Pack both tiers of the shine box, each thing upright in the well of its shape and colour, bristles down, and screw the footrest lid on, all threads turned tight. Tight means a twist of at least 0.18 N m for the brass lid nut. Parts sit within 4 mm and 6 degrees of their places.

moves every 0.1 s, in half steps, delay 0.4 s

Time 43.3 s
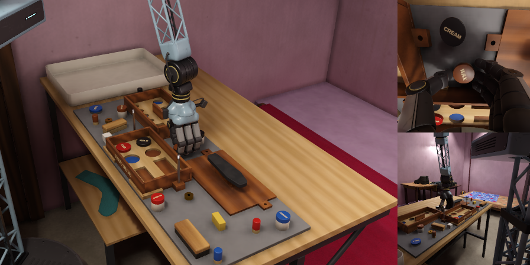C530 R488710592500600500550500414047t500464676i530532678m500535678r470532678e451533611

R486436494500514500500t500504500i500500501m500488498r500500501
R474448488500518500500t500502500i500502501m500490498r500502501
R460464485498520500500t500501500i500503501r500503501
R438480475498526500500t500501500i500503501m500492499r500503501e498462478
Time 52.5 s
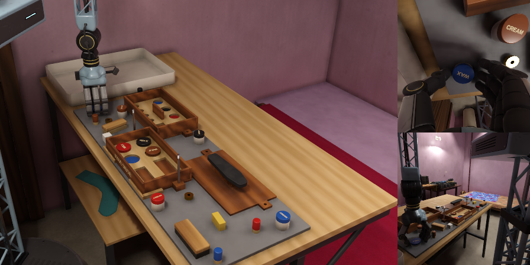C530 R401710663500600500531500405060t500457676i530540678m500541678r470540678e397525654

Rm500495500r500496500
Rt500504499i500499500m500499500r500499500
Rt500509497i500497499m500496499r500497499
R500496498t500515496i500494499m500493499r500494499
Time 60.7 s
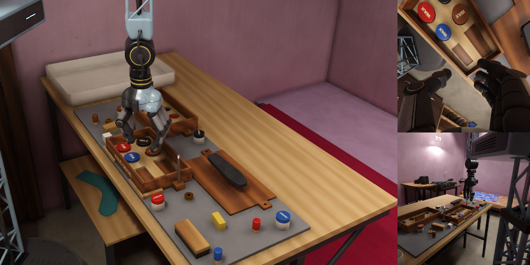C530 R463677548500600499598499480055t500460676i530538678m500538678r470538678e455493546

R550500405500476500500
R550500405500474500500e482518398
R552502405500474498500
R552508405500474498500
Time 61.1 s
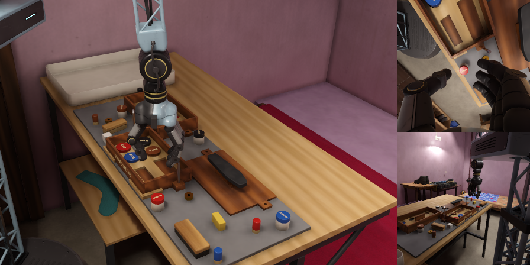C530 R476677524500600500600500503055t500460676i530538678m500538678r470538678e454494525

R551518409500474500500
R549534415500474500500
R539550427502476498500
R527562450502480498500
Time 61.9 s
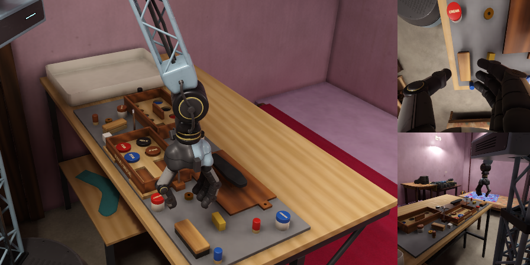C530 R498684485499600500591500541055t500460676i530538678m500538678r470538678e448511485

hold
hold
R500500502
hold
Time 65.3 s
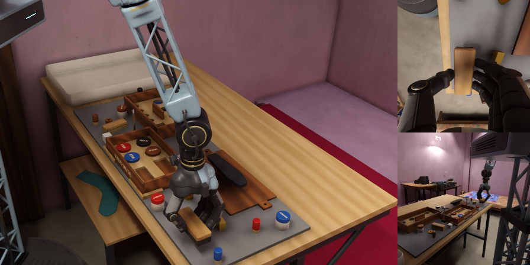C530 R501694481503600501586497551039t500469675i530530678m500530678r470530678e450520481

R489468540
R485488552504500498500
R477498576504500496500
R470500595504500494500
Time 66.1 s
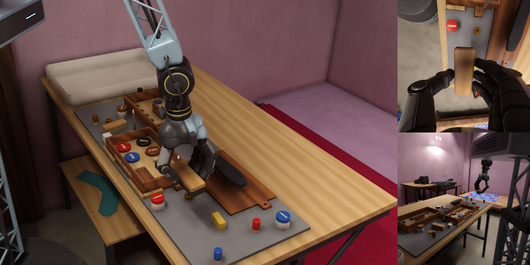C530 R495670498511599506585487551039t500469675i530530678m500530678r470530678e441495488

R468500601504498494500
R468500601504498494500
R468500597504500494500
R471502588504500494500
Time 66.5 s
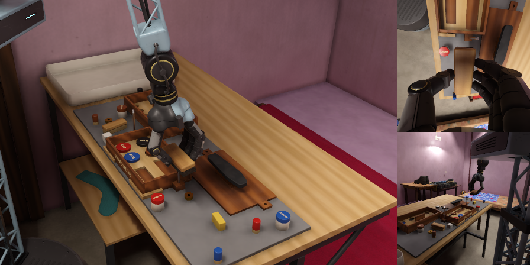C530 R488670520516598510584481550039t500468675i530530678m500530678r470530678e446490504

R477506572502500494500
R483520554502500496500
R485540544504500496500e527540556
R489562532504500494500e539564547
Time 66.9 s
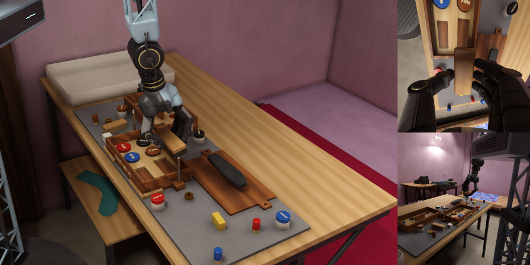C530 R481670542521597513583476550039t500468675i530530678m500530678r470530678e451488526

R492582526504498494500e547588535
R494588516504498494500e546594523
R496578506502500494500e536588511
R498560502502500494500e526568504
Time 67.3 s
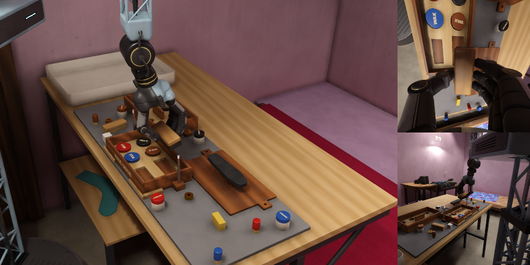C530 R477674555524596515582471549039t500468675i530530678m500530678r470530678e455493541

R498542500
R500524500
R498510500
hold
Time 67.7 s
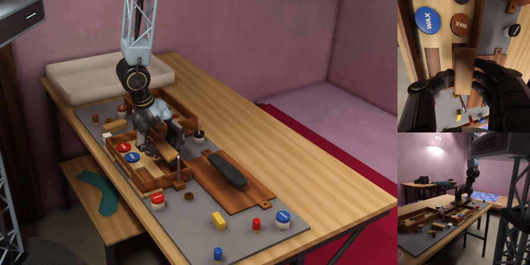C530 R476692559528594517581467549039t500468675i530530678m500530678r470530678e464512546

hold
hold
hold
hold
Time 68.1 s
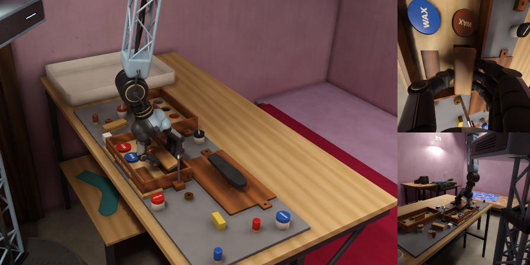C530 R476699559530594518580465549039t500468675i530530678m500530678r470530678e467519546

hold
R500506498500502500500
R500512498502502500500
R500516500502502500500
R500516500
R500514500
R500512500
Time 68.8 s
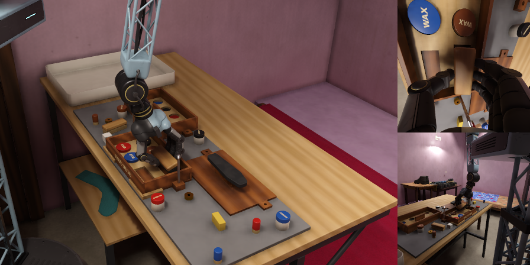C530 R476699559530594518580465548039t500468675i530530678m500530678r470530678e467519546

hold
hold
hold
R498500500
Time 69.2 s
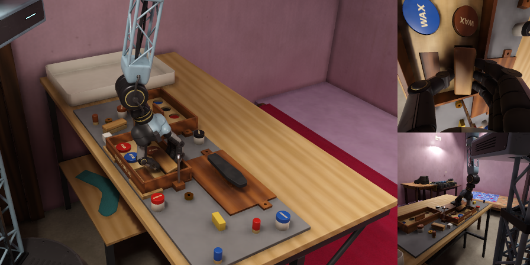C530 R476702559530594518581465547039t500468675i530530678m500530678r470530678e468523546

hold
hold
hold
Rt500509498i500495499m500495499r500494499
Rt500501500i500499500m500499500r500499500
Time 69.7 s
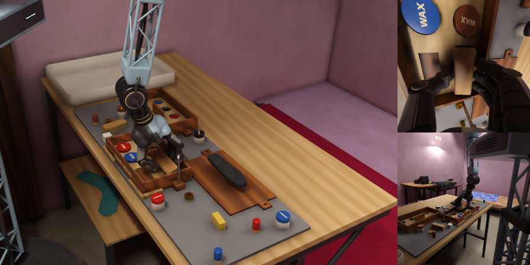C530 R476704559530594518581465547039t500468675i530530678m500530678r470530678e468524546

Rt500499500i500501500m500501500r500501500
hold
Rt500499500i500501500m500501500r500501500
Ri500501500m500501500r500501500
Rt500498500i500502500m500502500r500502500
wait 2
Rt500498500
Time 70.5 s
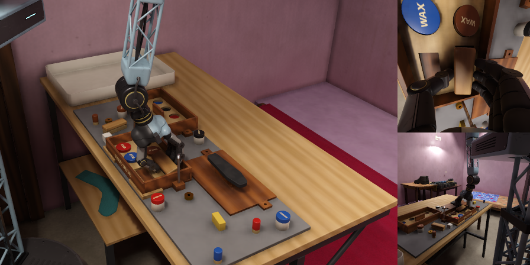C530 R476703559530594518581465547042t500466676i530532678m500532678r470532678e468524546

R500490500
R500470500500502502500
R496442504502512506500
R492416512504524510500
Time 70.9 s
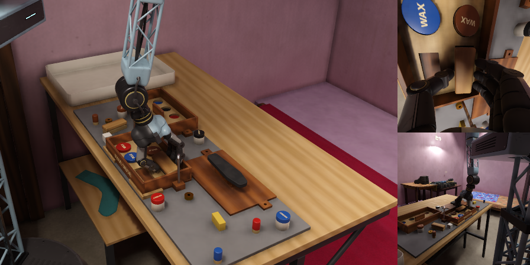C530 R476703559530594518581465547045t500466676i530533678m500534678r470534678e468524546

R480408526504532514500
R467416547504536514500
R455434565504538514500
R445456579504538516500
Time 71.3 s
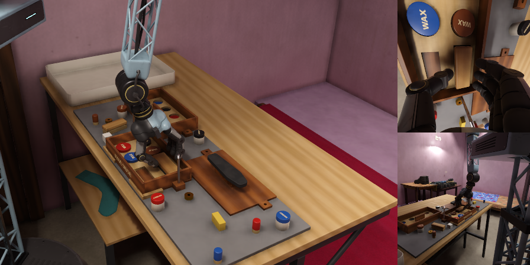C530 R476697560529594518583466544046t500464676i530534678m500534678r470534678e466516545

R439476585502538516500
R435490587500538514500
R435498589500538514500
R435498587500538512500
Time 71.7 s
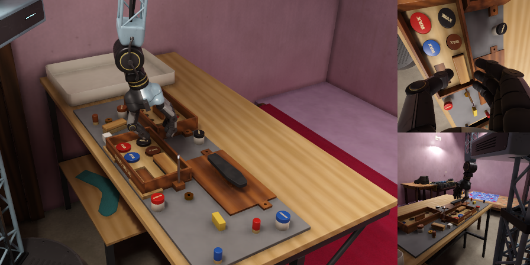C530 R469679569524596514595474519046t500464676i530534678m500534678r470534678e458497550

R435498587500538512500
R435500587500538512500
R437504587498538512500
R435508587498536512500
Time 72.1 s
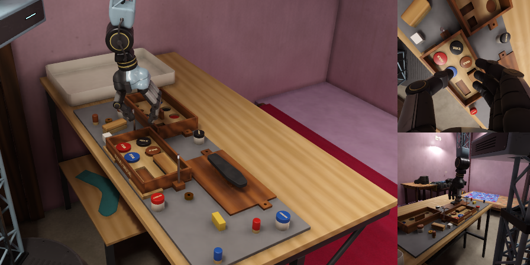C530 R455676588517598510598484490046t500464676i530534678m500534678r470534678e452493570

R437520585498536510500
R443538579498538510500
R455554563496536510500
R471562543496530508500
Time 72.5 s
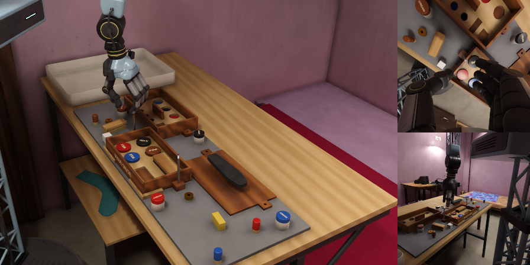C530 R441676607510599506592493461046t500464676i530534678m500534678r470534678e444493591

R482558524498524506500
R494546508500516504500
R500528502500510502500
hold
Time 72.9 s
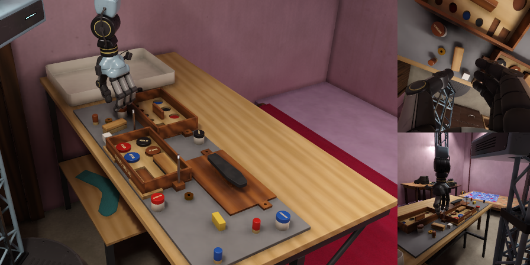C530 R428684623503600502577498437046t500464676i530534678m500534678r470534678e437500611

R500500500
hold
hold
hold
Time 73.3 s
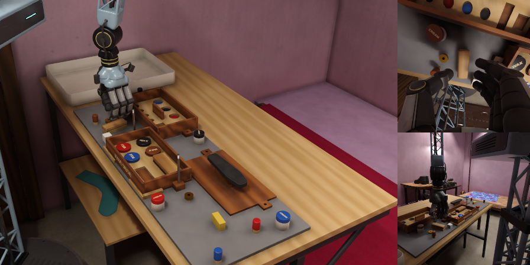C530 R426694627500600500568500427046t500464676i530534678m500534678r470534678e439511616

hold
R500518498500494500500m500499500r500499500
R502538498500490500500t500504500i500498500m500498500r500498500
R502544498t500501500i500499500
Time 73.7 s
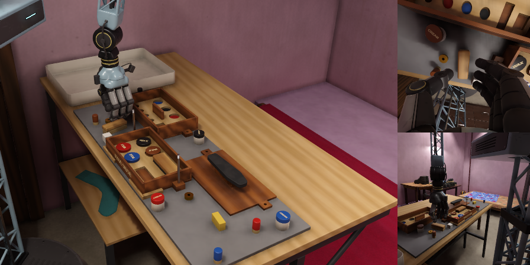C530 R426694627500600500568500426046t500464676i530534678m500534678r470534678e439511615

R500540500t500502500i500498500
R500532500t500499500i500499500
R500524498
R502512498
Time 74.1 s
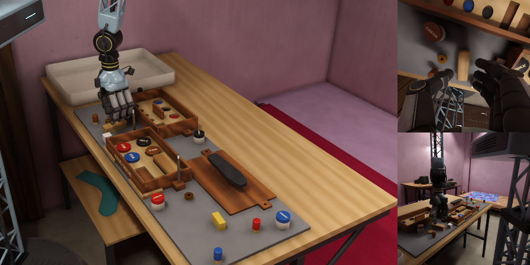C530 R426699626500600500570500429046t500465676i530533678m500533678r470533678e441515616

hold
hold
hold
Rt500501500i500498500m500498500r500498500
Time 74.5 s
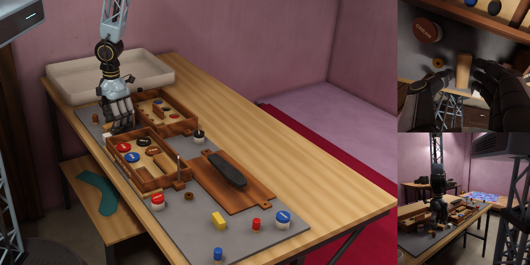C530 R426706626500600500571500429043t500466676i530532678m500532678r470532678e444523616

Rt500505500i500495500m500495500r500495500
Rt500508500m500495500r500495500
Rt500504500i500495500m500495500r500495500
Rt500504500i500495500m500495500r500495500
Rt500504500i500495500m500495500r500495500
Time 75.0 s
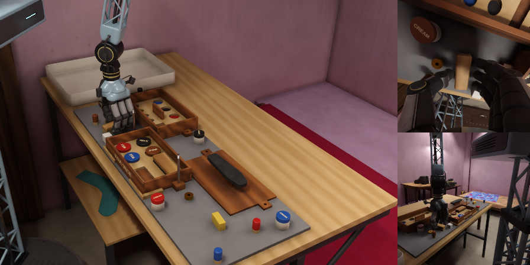C530 R426706626500600500571500429043t500465676i530532678m500532678r470532678e445524615

Rt500504499i500499499m500499499r500498499
Rt500513496i500496498m500495498r500495498
R500496500t500520492i500492497m500492497r500492497
R500472500500504500500t500521492i500490497m500490497r500491497
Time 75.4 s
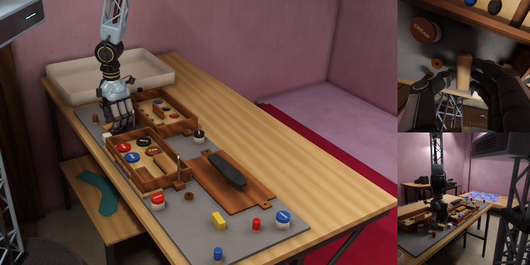C530 R426706626500600500571500429033t500470676i530526678m500526678r470526678e445524615

R500444498498512502500t500521493i500489497m500489497r500489497
R502418494498528502500t500520493m500488497
R508400486496542504500i500488497
R515398470496546504500
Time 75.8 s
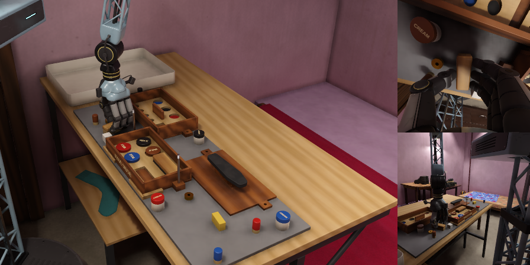C530 R426706626500600500571500429029t500473675i530525678m500525678r470525678e445523615

R521404458494546504500
R531420437494548504500
R541436427494548504500
R546462409492548504500t500518494i500489497m500489497
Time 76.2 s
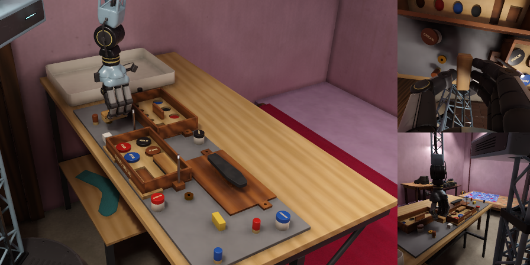C530 R427690624498600499556500417028t500474675i530525678m500525678r470525678e436505616

R550482403492548504500
R550496401492546504500
R550500399492546502500
R550500399490546502500
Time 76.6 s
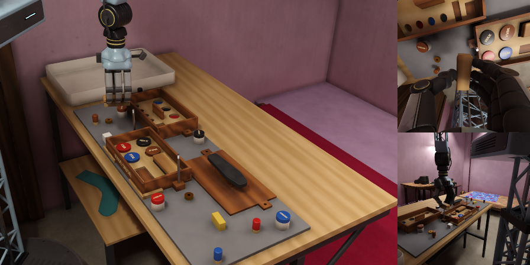C530 R432673614495600497527499404028t500474675i530525678m500525678r470525678e422488617

R550500401490546502500
R550504401490546500500e532536497
R550510401490546500500e536544495
R546528407490546500500e546560491
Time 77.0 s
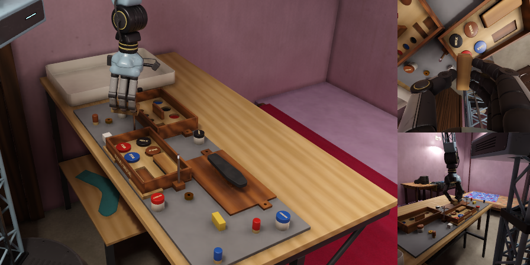C530 R444670591490599495487494401029t500473675i530525678m500525678r470525678e426489614

R543548415488546500500t500517494i500490497m500490497r500491497e554576489
R537568431488544500500e556592493
R527584450488542500500e550600499
R513584470490538498500e536596503
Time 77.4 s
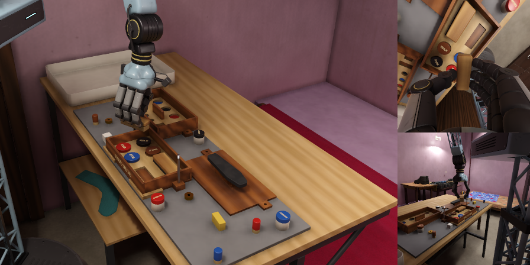C530 R455670569487599493453487413029t500473675i530525678m500525678r470525678e434497612

R506574486492532498500
R502556496494520498500
R500538500498508498500
R500518500500502498500
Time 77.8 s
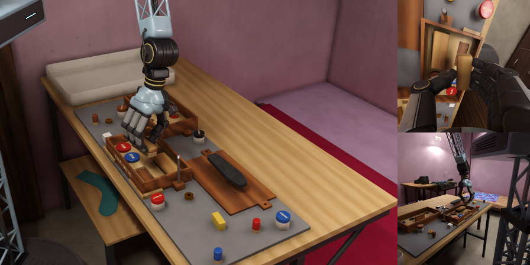C530 R463685553482598490427480435029t500473675i530525678m500525678r470525678e446517610

hold
hold
hold
R500500500
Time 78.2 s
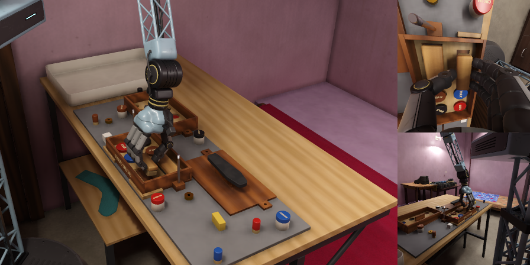C530 R464698552481598488417478449029t500473675i530525678m500525678r470525678e450531611

hold
hold
R498506498498502498500
R498512498
R498514500
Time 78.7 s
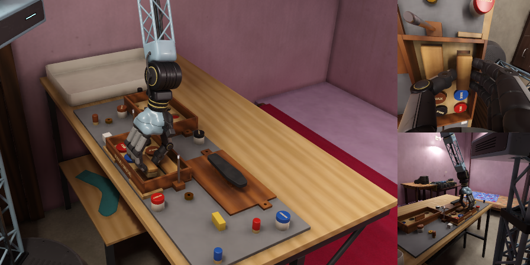C530 R464698552482598489417478449029t500473675i530525678m500525678r470525678e450531611

R500512500
R500514500
R500512500
R500508500
R500502500
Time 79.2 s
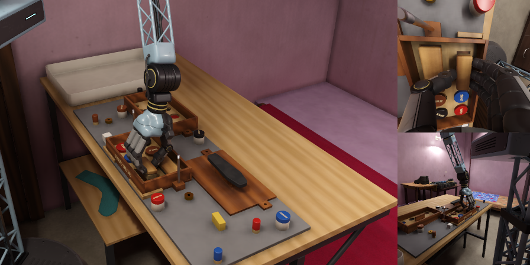C530 R464701551482598488416479450029t500473675i530525678m500525678r470525678e450532611

hold
hold
hold
Rt500509498i500495499m500495499r500495499
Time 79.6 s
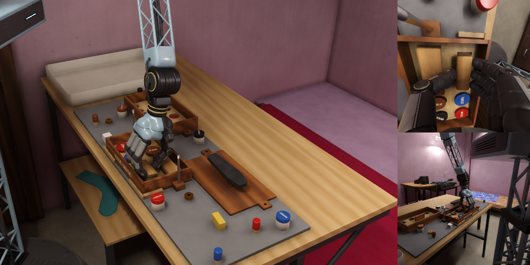C530 R464703551482598488416478450029t500473675i530525678m500525678r470525678e451535610

Rt500501500i500499500m500499500r500499500
Rt500499500i500501500m500501500r500501500
hold
Rt500500499i500501500m500501500r500501500
Rt500499500i500501500m500501500r500501500
Rt500499500i500502500m500502500r500502500
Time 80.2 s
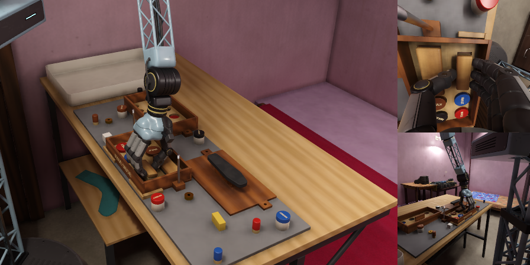C530 R464703551482598488416479450030t500472676i530525678m500525678r470525678e451534610

Rt500499500
R500490500500498500500
R500474500500494500500
R498464500504478502500
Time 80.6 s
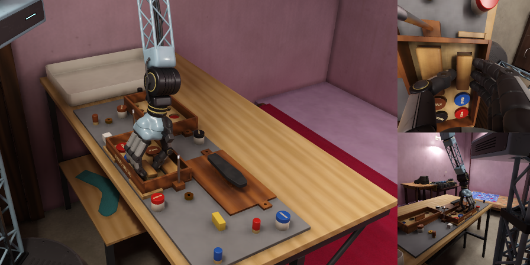C530 R464703551482598488416479450033t500471675i530527678m500527678r470527678e451534610

R498462498510450504500e502450476
R500464498514432504500t500499500r500501500e507442460
R498464500516428504500e509440450
R498464502514426504500e509440446
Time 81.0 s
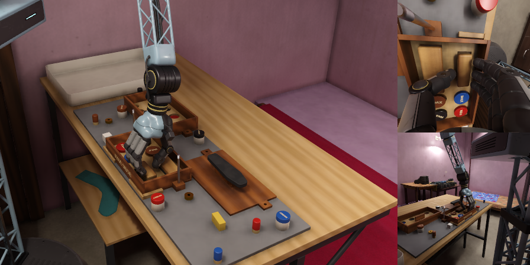C530 R464701552483598487417479448035t500470676i530529678m500528678r470528678e450532610

R498464500514426504500e507440442
R500464502514426504500e505442440
R498466502512426504500e503444438
R498466506512426502500e501446438
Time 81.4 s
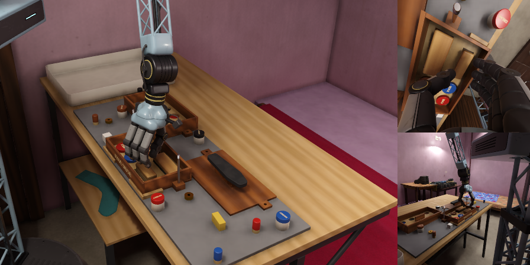C530 R464692552486598489450483415036t500469676i530529678m500528678r470529678e452520603

R496466506512426502500e497450442
R498464508512426502500e493452448
R498466510510426502500e491456450
R496468514510426502500e491458454
